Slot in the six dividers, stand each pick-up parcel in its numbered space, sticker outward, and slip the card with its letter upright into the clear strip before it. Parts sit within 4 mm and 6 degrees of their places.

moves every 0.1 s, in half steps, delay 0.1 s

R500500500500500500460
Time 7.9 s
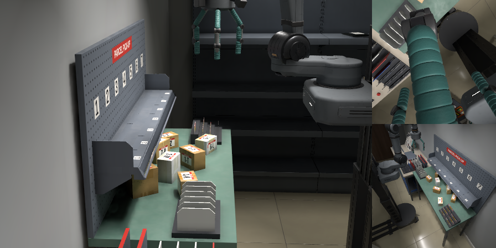C517 R522559617501600500508500600128e577485637

R497526482509490504460
R493566452526474509460
R490592428534462515460
R489600418535458519460
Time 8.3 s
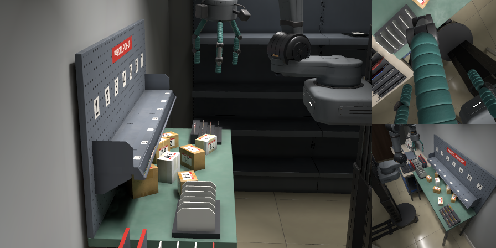C517 R521571609493599515491484598108e574485629

R493600423531456520460
R496602426525452522460
R499602425517450522460
R502602420512448521460
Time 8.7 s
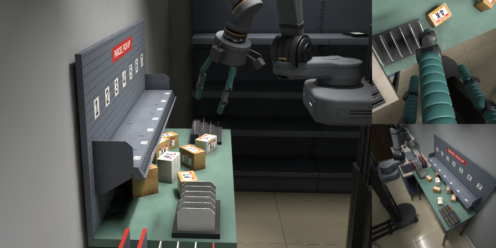C517 R519593593470591529464461585072e567488607

R506604419507446517460
R511606422503444510465e484550409
R516602427499444502500e490562434
R522600433495444497500e496566449
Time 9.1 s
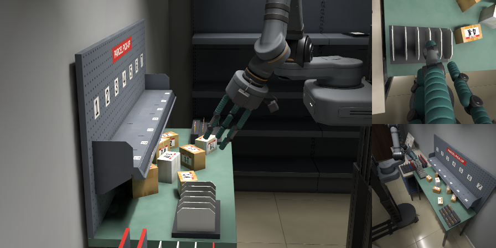C517 R520616576452586517437453562035e564499586

R528592438493446491500e496562472
R533582443494450487500
R537570454494452481500
R540560464494454473500
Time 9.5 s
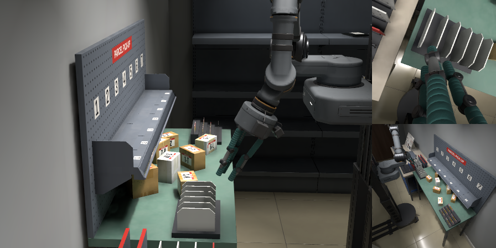C517 R527634564457590497415461535028e563511581

R530540475495468476500
R514516490497486488500
hold
R499498498
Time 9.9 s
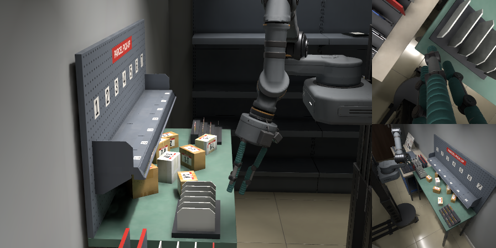C517 R531640561467594490407470522028e561514584

hold
B500500495
B500500483
B500500466
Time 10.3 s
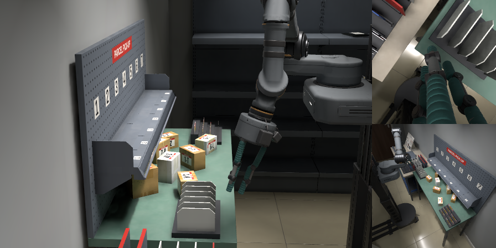C517 R529639563467594490408470525028e559514586

B500500451
B500500441
B500500435
B500500434
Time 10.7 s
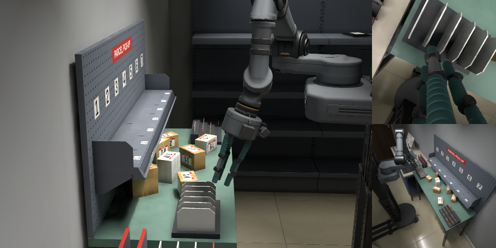C517 R519639581466594496413471540028e553514599

B500500438
B500500447
B500500460
B500500476
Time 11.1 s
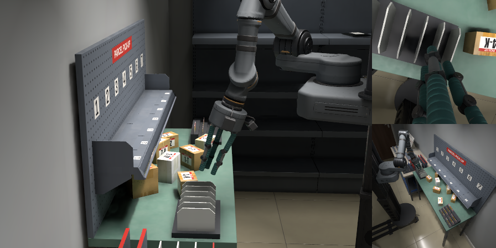C517 R513639601466594501421471554028e549514612

B500500491
hold
hold
hold
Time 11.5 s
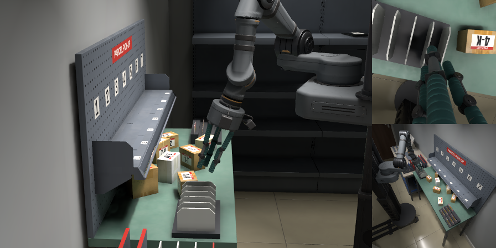C517 R513639602466594502422471555028e549514613

hold
R498522521
R495544539501502502500
R488556537
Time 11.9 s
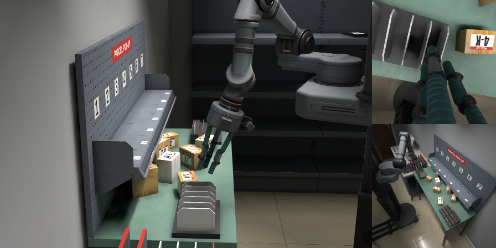C517 R512644606466594503422470555028e549519616

R483556521
R482556509
R482552501
R486538502
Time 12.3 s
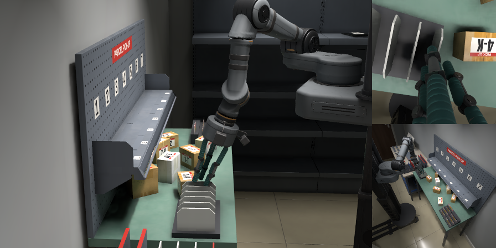C517 R508656609465594503423470556028e545531618

R490524503
R496512501
hold
hold
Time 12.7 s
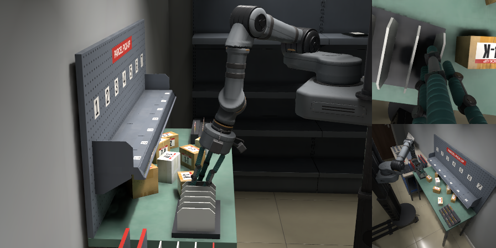C517 R507660610465594503423470556028e544534618

R500498500501500502472
hold
R500500500500500500500
hold
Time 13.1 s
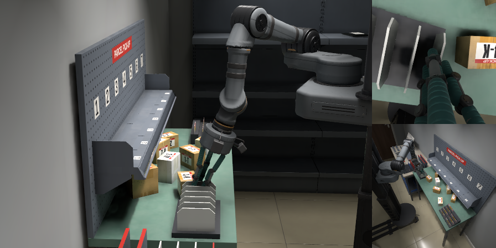C517 R507660610465594503423469556011e545534618

hold
hold
hold
hold
